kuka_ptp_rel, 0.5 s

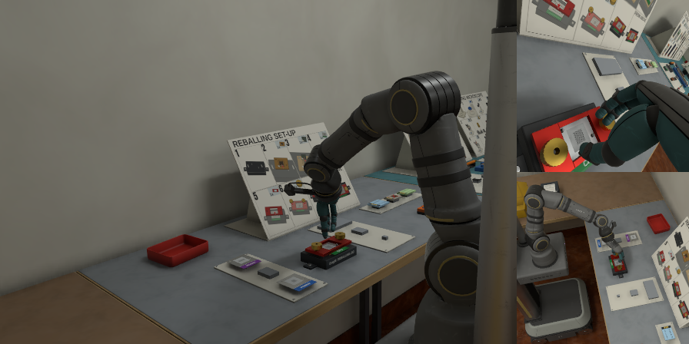R joints -27 8 -40 118 -39 38 78, 451 -154 74, -1 0 -100, 46 -89 0, 35, tips 13 16 104, 17 63 105, 4 63 105. Torso joints 390. Base. Camera -260 732 487, 71 -67 -23, -69 -72 -5

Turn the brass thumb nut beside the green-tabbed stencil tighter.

PTP_REL {A1 19.21, A2 -1.20, A3 7.04, A4 0.71, A5 53.51, A6 -11.27, A7 -84.20}
GRIP(35.0)
